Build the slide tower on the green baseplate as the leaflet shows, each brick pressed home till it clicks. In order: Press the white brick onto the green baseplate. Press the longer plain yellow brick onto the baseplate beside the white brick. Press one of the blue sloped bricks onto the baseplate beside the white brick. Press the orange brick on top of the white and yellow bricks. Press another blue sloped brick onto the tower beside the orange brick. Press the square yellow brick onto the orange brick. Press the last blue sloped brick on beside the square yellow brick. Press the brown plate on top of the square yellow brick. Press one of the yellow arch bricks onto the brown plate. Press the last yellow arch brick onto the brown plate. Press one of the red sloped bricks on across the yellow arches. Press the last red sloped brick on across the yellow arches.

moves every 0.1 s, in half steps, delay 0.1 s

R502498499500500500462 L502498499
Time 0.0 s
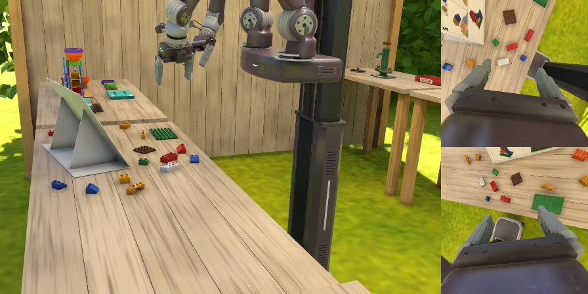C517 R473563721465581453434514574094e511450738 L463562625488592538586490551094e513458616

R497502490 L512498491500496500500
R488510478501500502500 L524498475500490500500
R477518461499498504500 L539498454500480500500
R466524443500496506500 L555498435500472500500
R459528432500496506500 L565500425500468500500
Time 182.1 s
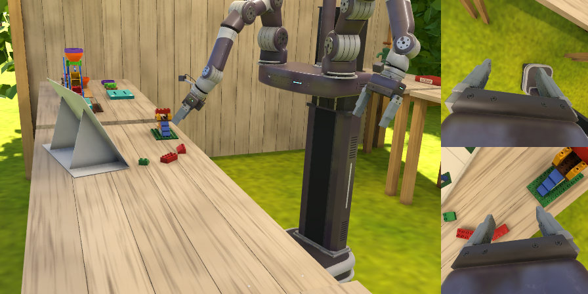C517 R461613694442581512519499598087e522510715 L612581579463592489451490587094e622472624

R529524424497456513500e516526473
R512530445496468509500e503534481 Le498502501
R498532469497482505500e491532484
R493520489499492502500
R496508499
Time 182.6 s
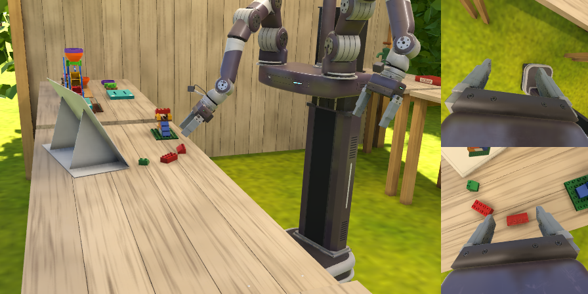C517 R467620676434574489483500599087e525517709 L612581579462592489451490587094e622473625

hold
hold
hold
R499498502
hold
hold
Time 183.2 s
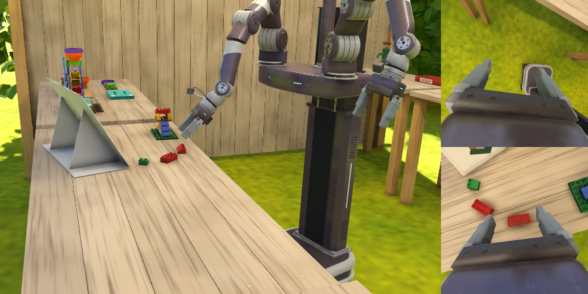C517 R467622675433573487481500598087e524518709 L612581579462592489451490587094e622473625

hold
hold
hold
R499498504
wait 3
R488516503
R479534506
R479548506
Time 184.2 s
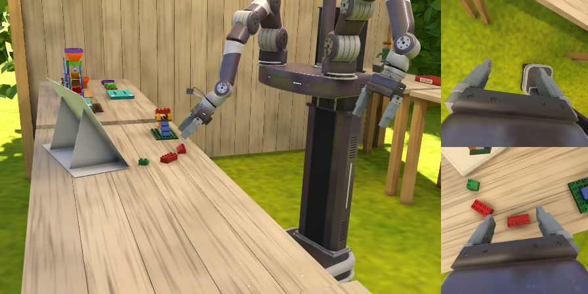C517 R466623675433574487481500598087e523520709 L612581579462592489451490587094e622473625

R488550503498498501500
R497544503
R501534504
R501518502
R501504502500500500500
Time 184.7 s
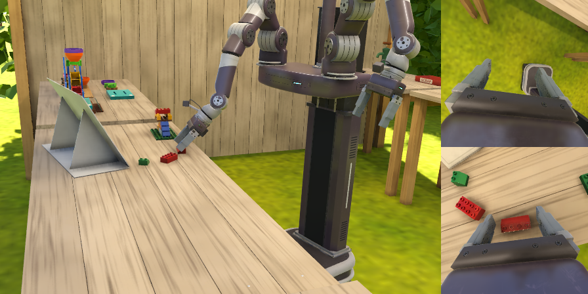C517 R463635676433573487481500598087e521531708 L612581579462592489451490587094e622473625

hold
hold
hold
R501498502500500500460
R501498502500500500460
R501500502500500500460
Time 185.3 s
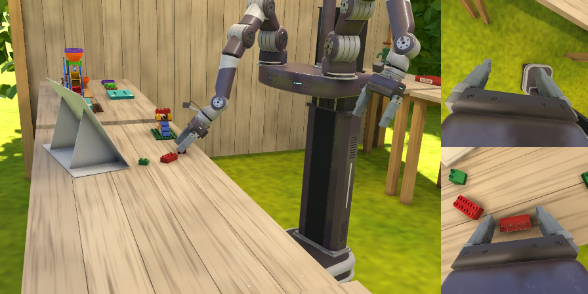C517 R463636676433573487481500598079e520531708 L612581579462592489451490587094e622473625

R501500502500500500490
R501500502500500500490
R501500502500500500490
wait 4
R501476502
R498450501
R493422489500494500500
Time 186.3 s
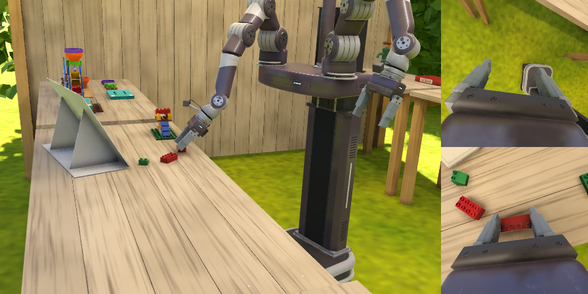C517 R463632676433573487480500598062e521530708 L612581579463592489451490587094e622473625

R489410474500486500500
R481420451500476500500
R474440434500470500500
R476456434500468500500
R481466443498470501500
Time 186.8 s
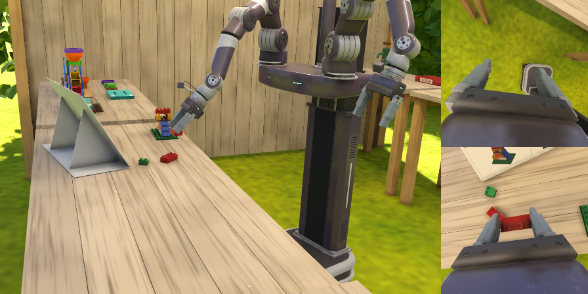C517 R458614664437574475463500593062e521516709 L612581579462592489451490587094e622473625

R485470450498472501500
R489472453498472501500
R493472452500468500500
R497472451500464500500
R502470452499462498500
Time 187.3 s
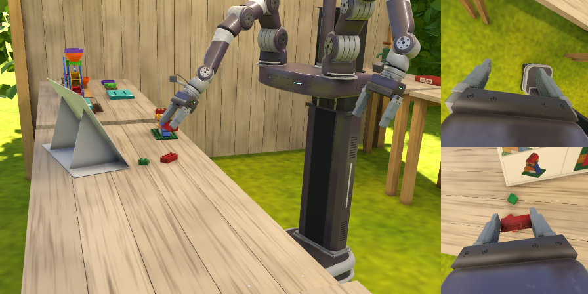C517 R455607650446573459439500579062e519514710 L612581579462592489451490587094e622473625

R507472457499460498500
R515474465500456500500
R525474470498454501500e512538528 Le499500498
R534476479498452501500e506522521 Le499500496
R540482485498452499500e499506513
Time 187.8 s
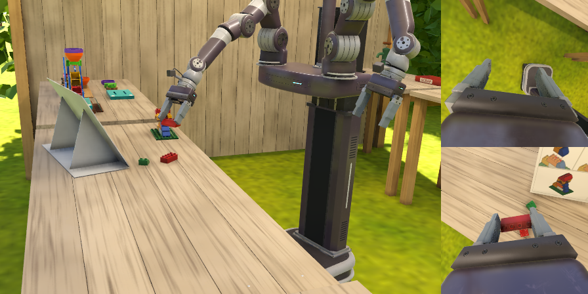C517 R459601640466574442414500550062e520522715 L612581579462592489451490587094e622473625

R548490493499452498500e496500509
R551496503499454498500e494498510
R546502508498460499500e494498510
R536504509498470499500e492494502 Le500498500
R520504507500484500500
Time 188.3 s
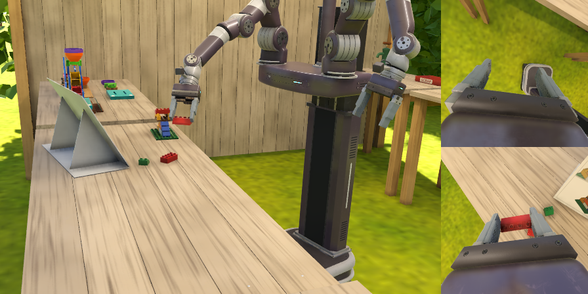C517 R471599639491573432401500513062e520522718 L612581579462592489451490587094e623472624

hold
hold
hold
hold
B499495500
B497486499
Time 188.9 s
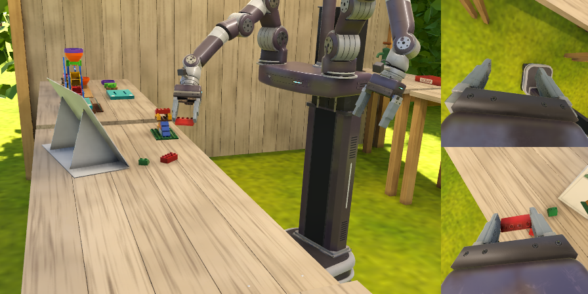C517 R472600639494573432400500509062e519521718 L612581579462592489451490587094e623472624

B495475498
B493466498
B491457498
B489449497
B487443496
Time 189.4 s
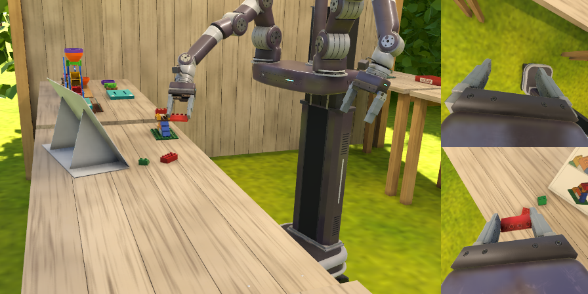C517 R466600653494573432400500509062e514521732 L605581592462592490451490587094e616472638

B486438496
B486434496
B486431496
B485431496
B485432496
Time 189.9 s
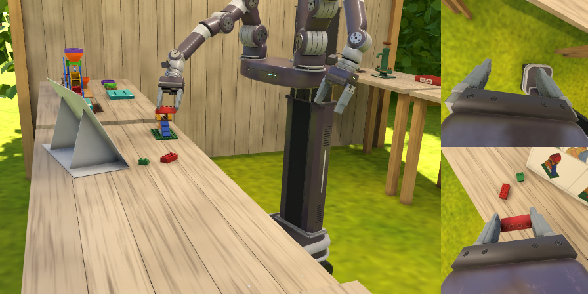C517 R451600690492573433401500511062e501521764 L589581627462592490453490588094e602472668

B486435496
B487439496
B488444496
B490451497
B491459497
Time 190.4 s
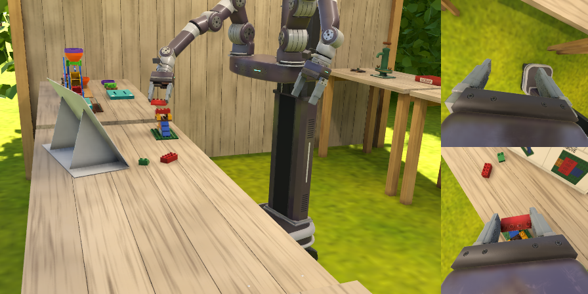C517 R438600723492573433401500512062e488521797 L575581658462592491454490588094e588472699

B493468498
B495478499
B498488500
hold
hold
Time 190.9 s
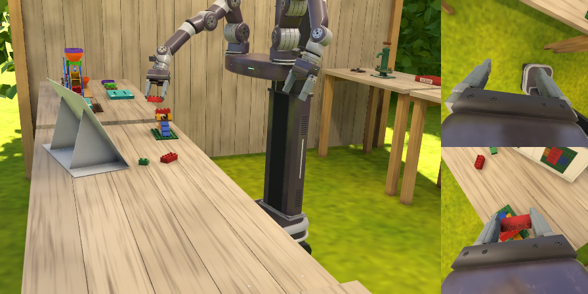C517 R432600736491573432401500513062e483521812 L569581670462592491454490589094e582472714

hold
hold
hold
hold
hold
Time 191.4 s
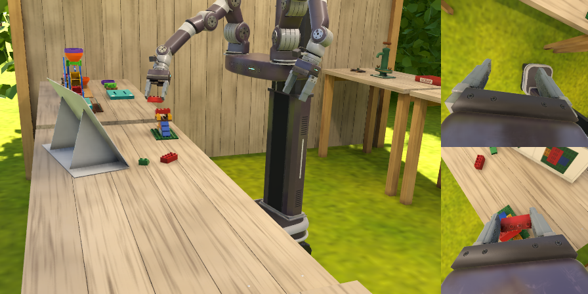C517 R433600735491573433401500513062e483521812 L569581669462592491454490588094e582472714

hold
R507498502500490500500
R515496502500480500500e486492495 Le498500501
R523496502500468500500e478488494
R530498502500460500500e475494490
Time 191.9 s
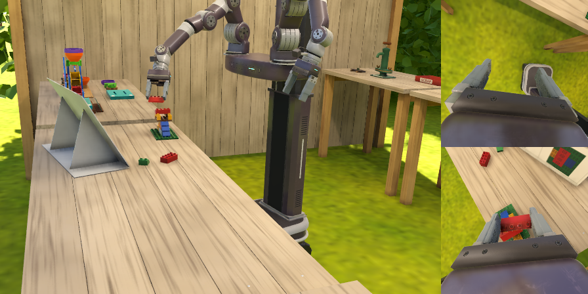C517 R435599735497574432400500503062e482521811 L569581669462592491454490588094e582472714

R531504500499458498500e475508490
R531510498499460498500e477516485
R524520496500470500500e479518483
R517526493500482500500e483514482
R509518495
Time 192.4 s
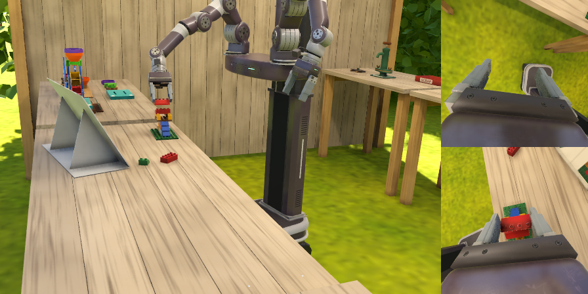C517 R442603734520574435404500471062e476522808 L569581669462592491455490588094e582472714

hold
R501498502
hold
hold
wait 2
R502500493
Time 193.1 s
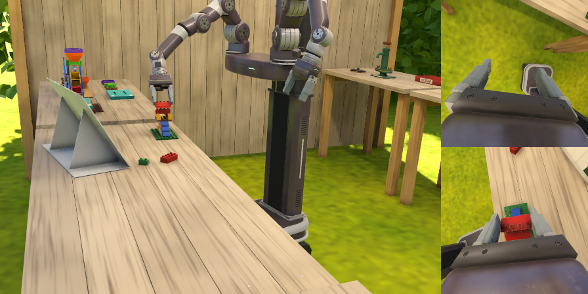C517 R442605733521574436405500469062e475523807 L569581669462592491454490588094e582472714

R507502486500498500500
R508502483
R507502486
R505512495
R501520504
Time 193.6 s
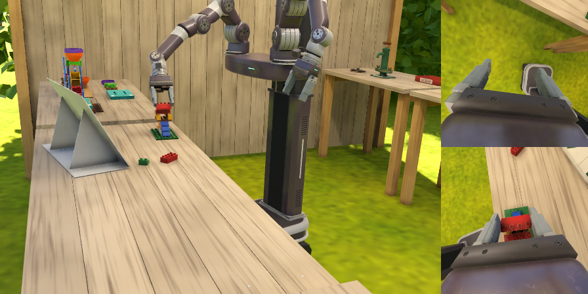C517 R444606729521574436405500469062e474525804 L569581669462592491454490588094e582472714

R498522509
R499520511
R498516507
R499512504
R501506502
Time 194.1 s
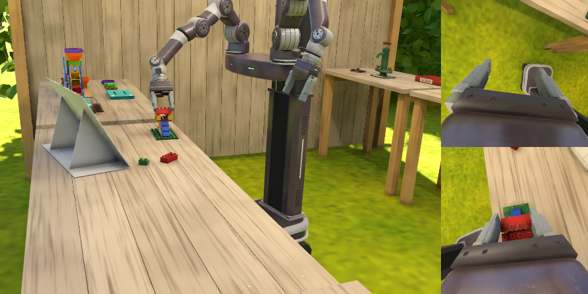C517 R443611730521574436405500469062e474528804 L569581669462592491454490588094e582472714

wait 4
R501498504
R501496504
R502496506
R504496507
R504498507
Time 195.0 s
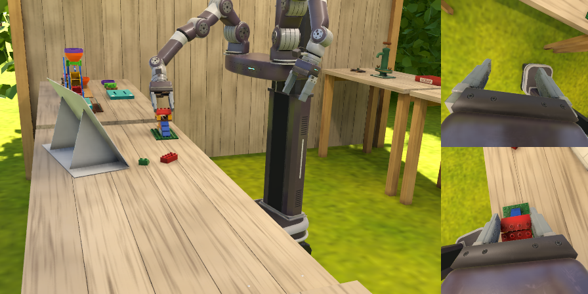C517 R443612731521574436405500469062e474528804 L569581669462592491454490588094e582472714

R501500504
R501502502499500498500
hold
hold
hold
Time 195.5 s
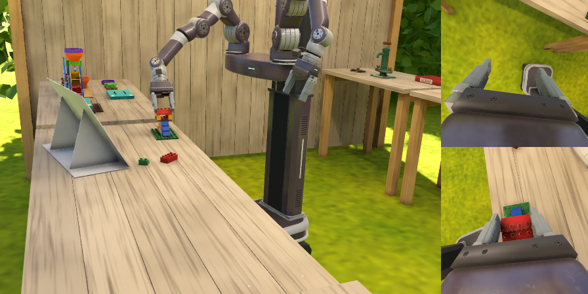C517 R444612731522574436405501469062e474529804 L569581669462592491454490588094e582472714

hold
R501502502
R503508503
R503512503
R503516503
R503514503502500499500
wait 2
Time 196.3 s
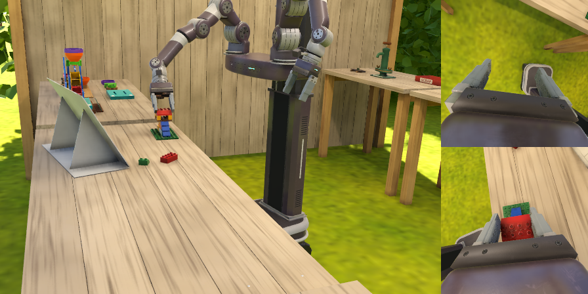C517 R444613731521573435405500469062e473530804 L570581669462592491454490588094e582472714

R501504504
R499500502502500499514
hold
R501498502500500500500
hold
hold
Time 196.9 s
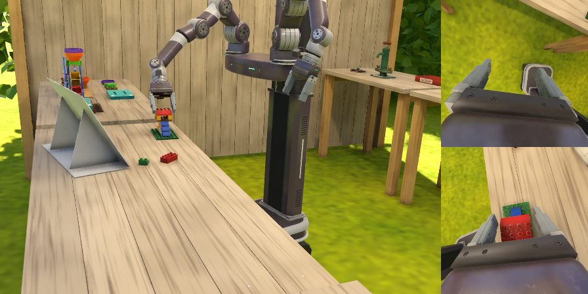C517 R444613731522573436405501469076e473530804 L569581669462592491454490588094e582472714

hold
hold
R501480504
R500456506
R493434520
R488426540500500500518
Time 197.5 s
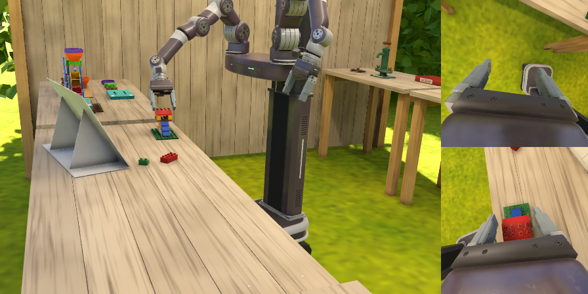C517 R444610731521573435405500469076e474526805 L569581669462592491454490588094e582472714

R482432565
R474444581e490442540 Le501500502
R471454586e481438538 Le501502502
R474458581e480440534 Le501502502
R482466565e484456527 Le501500502
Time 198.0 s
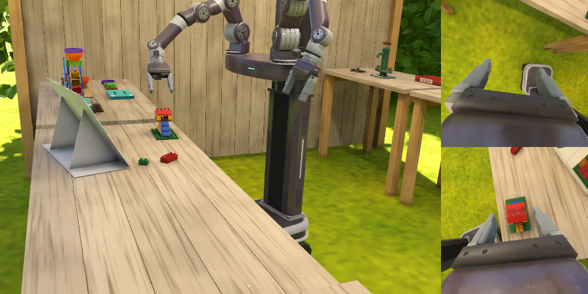C517 R438593747521573435405500469081e473511815 L569581669462592491455490588094e582472714

R488476547e486466518 Le501500502
R495486526
hold
hold
R501500502
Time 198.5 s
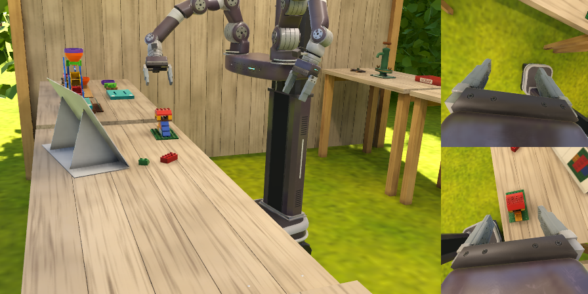C517 R435588757521573435405500469094e471503819 L569581669462592491454490588094e582473714

hold
hold
hold
hold
hold
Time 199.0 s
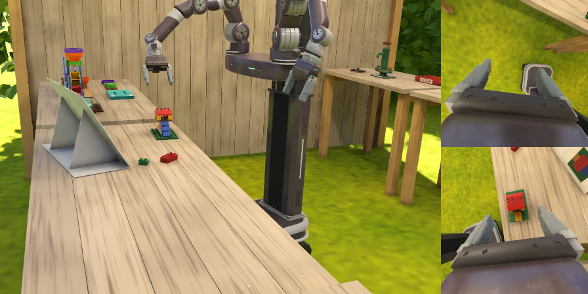C517 R435588757521573435405500469094e471503819 L569581669462592491454490588094e582473714

hold
hold
hold
hold
hold
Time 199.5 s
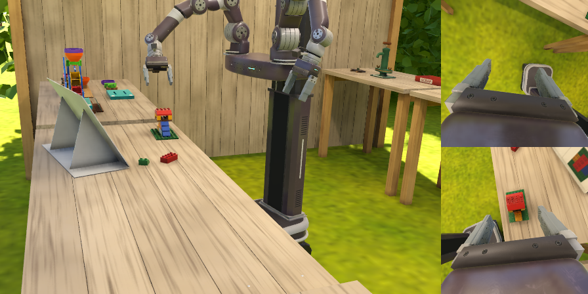C517 R435588757521573435405500469094e471503819 L569581669462592491454490588094e582473714

done
